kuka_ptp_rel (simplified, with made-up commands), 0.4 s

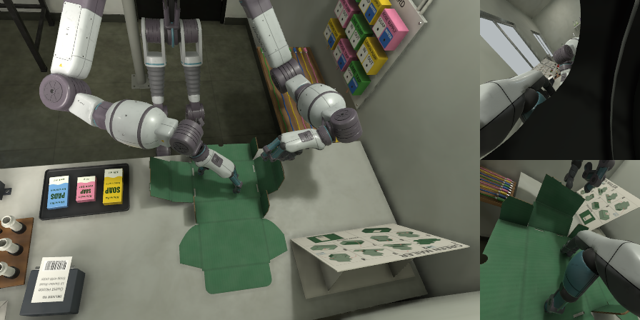R joints 65 24 -61 98 50 -62 1, 672 101 20, 2 2 -100, 52 85 3, 119, tips 22 -12 151, 30 129 154, 6 131 154. L joints 48 29 1 90 88 -100 -61, 685 275 163, 6 -37 -93, -12 92 -37, 37, tips 22 -19 142, 23 -98 144, 8 -54 93. Torso joints 509. Base. Camera 1132 -73 1005, -46 23 -86, 19 97 16

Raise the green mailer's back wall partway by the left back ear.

R: PTP_REL {A1 -0.02, A2 0.02, A3 0.01, A4 -0.06, A5 0.07, A6 0.06, A7 -0.08}
R: GRIP(118.5)
L: PTP_REL {A1 8.89, A2 1.64, A3 -11.79, A4 -7.53, A5 -4.72, A6 -0.11, A7 -2.93}
L: GRIP(31.4)
L: SET_thumb({thumb_x 1.0, thumb_y 0.7, thumb_z 0.2})
L: SET_index({index_x 3.4, index_y 12.0, index_z -9.0})
